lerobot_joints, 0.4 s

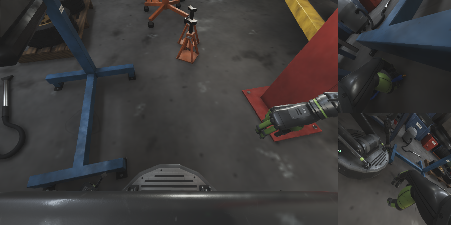R joints 42 96 -58 114 -54 65 96, 293 -354 527, 1 0 -100, -1 100 0, 40, tips 15 19 124, 24 75 126, 6 75 125, -10 40 66, -21 39 60. L joints -10 11 11 35 -69 -20 126, 163 452 17, 1 0 -100, -37 -93 0, 10, tips 15 -33 124, 24 -58 126, 6 -59 125, -10 -41 57, -22 -41 52. Torso joints 27. Base. Head 0 57. Camera 88 -1 982, 54 0 -84, 0 -100 0
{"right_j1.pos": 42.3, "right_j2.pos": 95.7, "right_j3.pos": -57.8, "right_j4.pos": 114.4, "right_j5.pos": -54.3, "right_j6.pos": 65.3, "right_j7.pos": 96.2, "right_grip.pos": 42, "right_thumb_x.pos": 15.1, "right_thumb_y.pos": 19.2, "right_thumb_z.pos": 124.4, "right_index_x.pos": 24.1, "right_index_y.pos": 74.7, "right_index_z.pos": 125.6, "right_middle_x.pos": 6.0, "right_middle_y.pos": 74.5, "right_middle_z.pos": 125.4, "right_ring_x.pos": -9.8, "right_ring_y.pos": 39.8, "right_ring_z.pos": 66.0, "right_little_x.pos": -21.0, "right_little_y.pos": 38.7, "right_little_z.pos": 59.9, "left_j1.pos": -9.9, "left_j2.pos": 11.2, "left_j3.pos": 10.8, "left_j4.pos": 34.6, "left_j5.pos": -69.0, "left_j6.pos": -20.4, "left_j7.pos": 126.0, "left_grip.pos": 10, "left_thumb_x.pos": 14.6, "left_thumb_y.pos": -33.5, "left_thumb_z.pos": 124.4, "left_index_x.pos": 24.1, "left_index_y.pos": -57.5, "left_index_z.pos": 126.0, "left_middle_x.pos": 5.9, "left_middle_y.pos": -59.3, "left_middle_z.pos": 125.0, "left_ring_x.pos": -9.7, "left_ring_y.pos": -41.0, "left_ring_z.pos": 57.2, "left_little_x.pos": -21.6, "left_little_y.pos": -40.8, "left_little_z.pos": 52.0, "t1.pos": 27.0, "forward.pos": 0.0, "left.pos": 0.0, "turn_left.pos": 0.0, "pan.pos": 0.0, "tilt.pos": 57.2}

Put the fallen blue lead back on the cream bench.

{"right_j1.pos": 42.3, "right_j2.pos": 95.7, "right_j3.pos": -57.8, "right_j4.pos": 114.4, "right_j5.pos": -54.3, "right_j6.pos": 65.3, "right_j7.pos": 96.2, "right_grip.pos": 42, "right_thumb_x.pos": 15.3, "right_thumb_y.pos": 18.4, "right_thumb_z.pos": 124.4, "right_index_x.pos": 24.2, "right_index_y.pos": 74.7, "right_index_z.pos": 125.6, "right_middle_x.pos": 6.0, "right_middle_y.pos": 74.5, "right_middle_z.pos": 125.5, "right_ring_x.pos": -9.9, "right_ring_y.pos": 39.9, "right_ring_z.pos": 65.5, "right_little_x.pos": -20.6, "right_little_y.pos": 38.6, "right_little_z.pos": 60.0, "left_j1.pos": -18.0, "left_j2.pos": 9.5, "left_j3.pos": 12.7, "left_j4.pos": 52.7, "left_j5.pos": -48.7, "left_j6.pos": -25.4, "left_j7.pos": 103.6, "left_grip.pos": 0, "left_thumb_x.pos": 17.6, "left_thumb_y.pos": -57.7, "left_thumb_z.pos": 115.5, "left_index_x.pos": 21.0, "left_index_y.pos": -43.4, "left_index_z.pos": 120.1, "left_middle_x.pos": 5.9, "left_middle_y.pos": -48.3, "left_middle_z.pos": 120.0, "left_ring_x.pos": -10.2, "left_ring_y.pos": -43.5, "left_ring_z.pos": 55.7, "left_little_x.pos": -21.5, "left_little_y.pos": -41.5, "left_little_z.pos": 51.3, "t1.pos": 27.0, "forward.pos": 0.0, "left.pos": 0.1, "turn_left.pos": 0.0, "pan.pos": 0.0, "tilt.pos": 57.2}
